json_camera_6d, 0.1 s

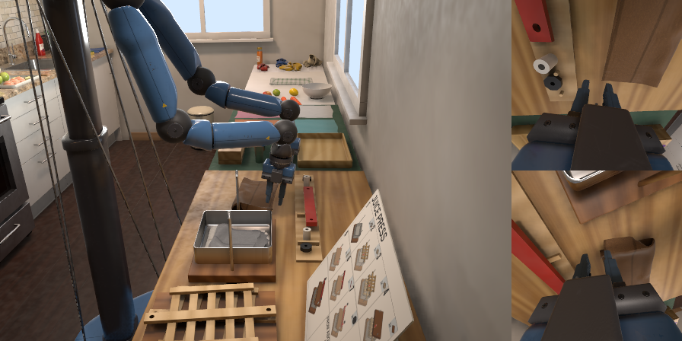R 59 90 1427, -11 90 42, -97 -19 14, 28. L 102 -2 1653, -6 91 41, -97 -14 18, 28. Base. Camera 709, -3 -92 -40
{"right": {"position": [0.059, 0.090, 1.427], "rotation": [-0.210, 0.389, -0.897, -0.971, -0.190, 0.145], "gripper": 0.028}, "left": {"position": [0.102, -0.002, 1.653], "rotation": [-0.219, 0.390, -0.895, -0.974, -0.140, 0.177], "gripper": 0.028}, "base": [0.000, 0.000, 0.000]}

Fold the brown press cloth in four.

{"right": {"position": [0.060, 0.090, 1.427], "rotation": [-0.210, 0.389, -0.897, -0.971, -0.193, 0.143], "gripper": 0.028}, "left": {"position": [0.102, -0.001, 1.653], "rotation": [-0.218, 0.390, -0.895, -0.974, -0.142, 0.176], "gripper": 0.028}, "base": [0.000, 0.000, 0.000]}
